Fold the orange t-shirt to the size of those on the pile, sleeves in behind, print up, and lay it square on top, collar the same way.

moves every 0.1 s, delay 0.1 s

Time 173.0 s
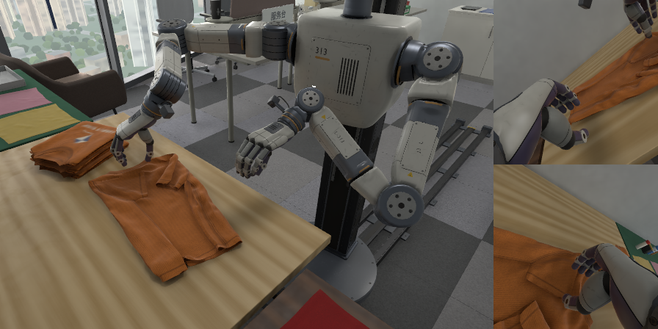C534 R423624448495600498405495468047t515516624i521578625m504578625r487579622l472581610e441565540 L501619427466591474572542555044t514483624i521424625m504424625r487423622l472422609e585626400

R495515503500500499500t500497500m500503500r500502500l500502499
R494520504501500498500r500502500
R495519504t500498500i500502500m500502500r500503500l500502500
R497516502500500498500r500502500
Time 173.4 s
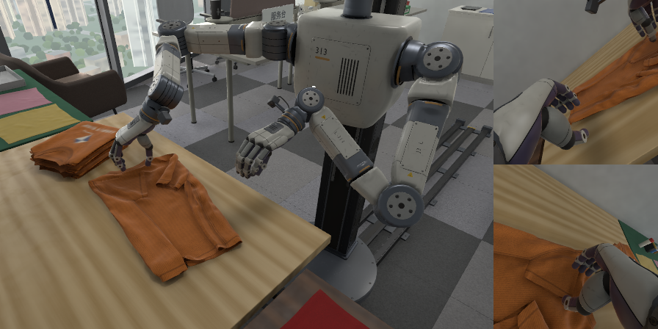C534 R421629449497600499405497468052t515513624i521579625m504580625r487580622l472582609e441566540 L501619427466591474572542555044t514483624i521424625m504424625r487423622l472422609e585626400

R498514501500500498500e500501499
R499512500e499499498 Le499501500
R500512500
R500511500
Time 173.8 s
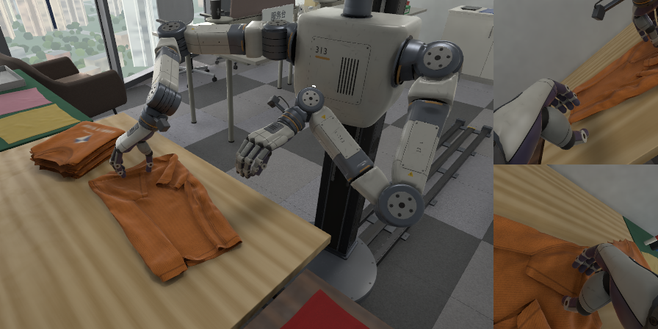C534 R420634450499600499405499468053t515513624i522581625m504581625r487582622l472584609e441566539 L501619427466591474572542555044t514483624i521424625m504424625r487423622l472422609e585626400

R499510500
R500509501
R500508501
R500507500
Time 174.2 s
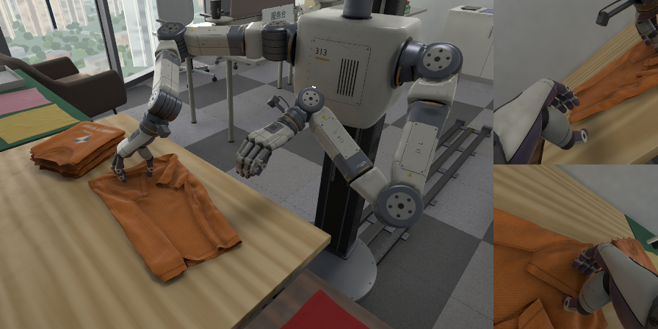C534 R420639450499600499405498468053t515513624i522581625m504581625r487582622l472583609e441568539 L501619427466591474572542555044t514483624i521424625m504424625r487423622l472422609e584627400

R500506499
hold
R500501500t500501500i499499500r500496500l500496500
R499500500t501506500i499497500m500499500r500494500l500494500
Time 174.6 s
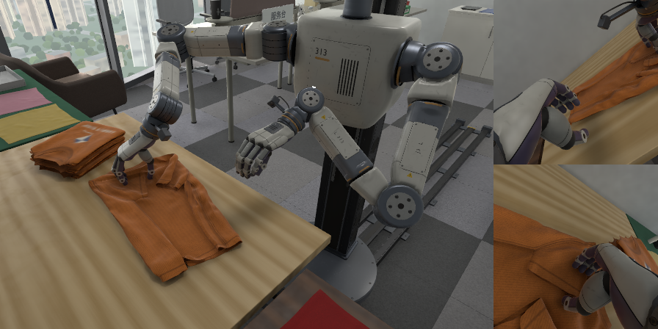C534 R420640450499600499405498468053t515513624i521581625m504581625r487582622l472583609e441568538 L501619427466591474572542555044t514483624i521424625m504424625r487423622l472422609e585627400

R498500500t501511499i500494500m500497500
R498500499t501517498i500492499m500495499r500496500
R498500499t501516497i500491499m500494499r500496500l500497500
R497500499t501512498i500492499m500494499r500495500l500495500
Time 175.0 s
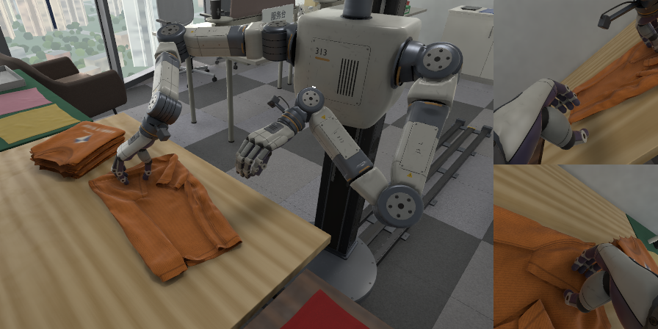C534 R420640450499600499405498468035t516526623i521574625m504577625r487575622l472578609e441568538 L501619427466591474572542555044t514483624i521424625m504424625r487423622l472422609e585627400

R497500499t500506499i500494500m500494500r500494500l500494500
R497500499t500500501i500497500r500495500l500495500
R498500499t499498501m500497500r500496500l500496500
R498500499t499496501i500501500m500499500r500499500l500499500
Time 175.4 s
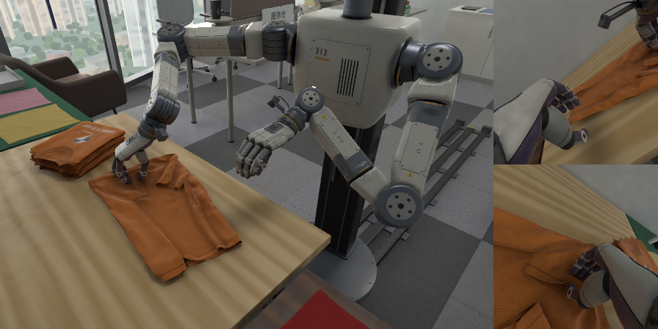C534 R418640449499600499405498468021t516533622i521567624m504571624r487569622l472571609e441568538 L501619427466591474572542555044t514483624i521424625m504424625r487423622l472422609e585627400

R498500499t499494502i500502501m500499501r500501500
R498500499t499492502i500503501r500502500l500502500
R497500499t500496502i500500501m500498501r501500500l501500500
Rt500505499i500498500m500499500r500496500l500496500
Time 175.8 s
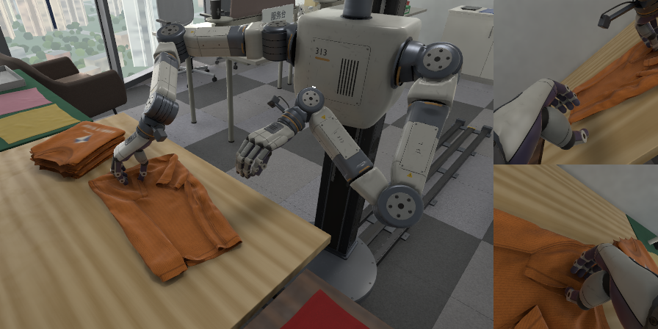C534 R418640449499600499405498468028t515526624i521569625m504570625r487569622l472571609e441569538 L501619427466591474572542555044t514483624i521424625m504424625r487423622l472422609e585627400

R497500499t501513497i500494499m500498499r500495500
Rt502519495i500491498m500496499r500495500l500495500
R497500499t501514496m500496499
Ri500495499m500496499r500498500
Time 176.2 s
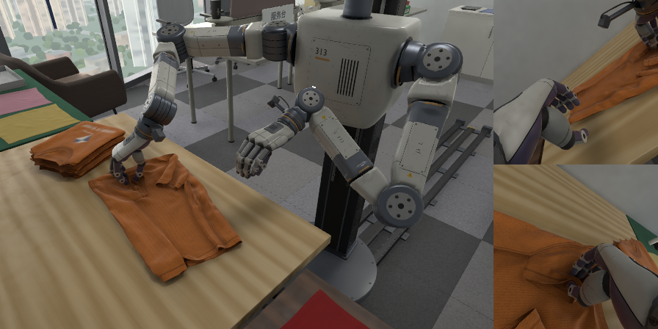C534 R417640449499600499405498468009t516540621i521562624m504566625r488564622l472566610e440569537 L501619427466591474572542555044t514483624i521424625m504424625r487423622l472422609e585627400

R497500499t500504499i500497499m500497499r500498500l500498500
Rm500497500r500498500l500498500
R497500499t500503499i500497499r500498500l500497500
Rt500503499i500496499m500498500r500498500
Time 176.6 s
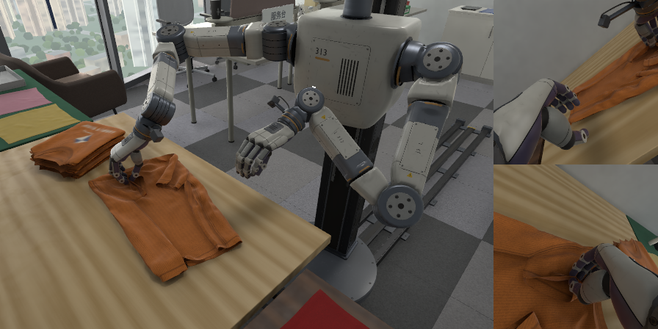C534 R416640448499600499405498468001t516545620i521560623m504562624r488562622l472564609e440569537 L501619427466591474572542555044t514483624i521424625m504424625r487423622l472422609e585627400

R497500499t500504499r500498500l500498500
R497500499
Ri499495499m500499500r500499500l500499500
R499501500t500504499m500498500r500499500l500499500
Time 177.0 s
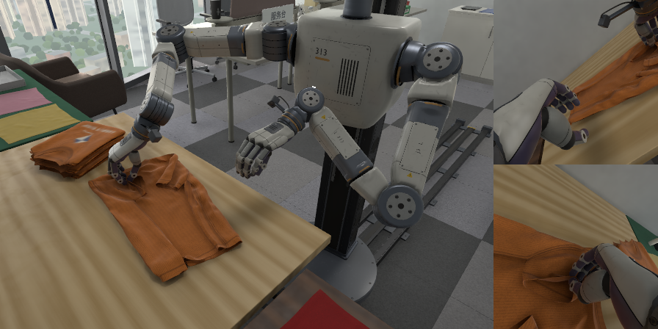C534 R415640448499600499405498468000t516545620i521560624m504561624r488560622l472561609e440569537 L501619427466591474572542555044t514483624i521424625m504424625r487423622l472422609e585627400

hold
R499500500t501505498i500494498r500498500l500499500
Rt501506498m500499500l500498500
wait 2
Ri500493498m500498499r500499500
hold
Rt500506498
hold
Rl500499500
Ri499492498
Rt500507497r500499500
R500499500
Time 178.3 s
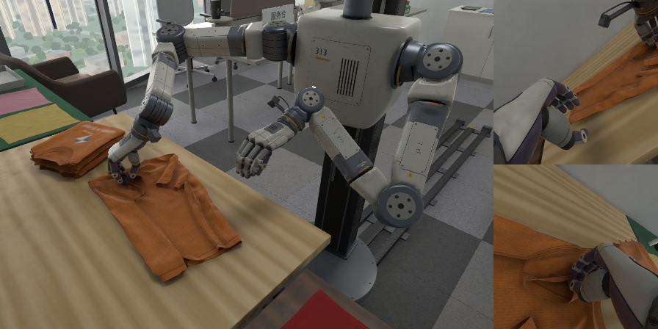C534 R414640448499600499405498468000t516545621i521560625m504558623r488557622l472558609e440569537 L501619427466591474572542555044t514483624i521424625m504424625r487423622l472422609e585627400

R501493501m500499500
R502487502
R504483502i500492497
R505484503l500499500
